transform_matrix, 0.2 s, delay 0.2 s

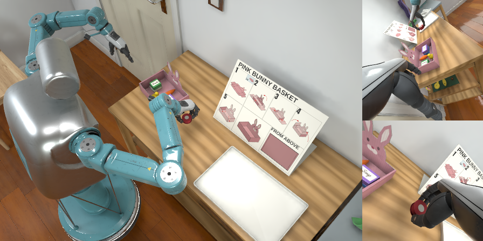R 520 -241 111, 1 0 -100, 100 -4 1, 35, tips 15 20 124, 21 70 125, 4 70 125. L 482 233 132, -1 1 -100, -42 91 1, 72, tips 15 12 123, 16 -106 123, 7 -44 75. Base. Camera 109 -930 1268, 27 49 -83, 80 -59 -8
right matrix: 0.043 0.999 0.014 0.520 0.999 -0.043 0.000 -0.241 0.001 0.014 -1.000 0.111; gripper: 0.035; thumb: 0.015 0.020 0.124; index: 0.021 0.070 0.125; middle: 0.004 0.070 0.125
left matrix: -0.908 -0.420 -0.008 0.482 -0.420 0.908 0.007 0.233 0.004 0.009 -1.000 0.132; gripper: 0.072; thumb: 0.015 0.012 0.123; index: 0.016 -0.106 0.123; middle: 0.007 -0.044 0.075
base: 0.000 0.000 0.000

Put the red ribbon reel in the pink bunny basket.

right matrix: 0.012 1.000 0.016 0.529 1.000 -0.013 0.006 -0.110 0.006 0.016 -1.000 0.105; gripper: 0.020; thumb: 0.016 0.034 0.121; index: 0.021 0.061 0.123; middle: 0.004 0.065 0.124
left matrix: -0.908 -0.420 -0.008 0.482 -0.420 0.908 0.005 0.233 0.005 0.008 -1.000 0.132; gripper: 0.071; middle: 0.006 -0.044 0.075
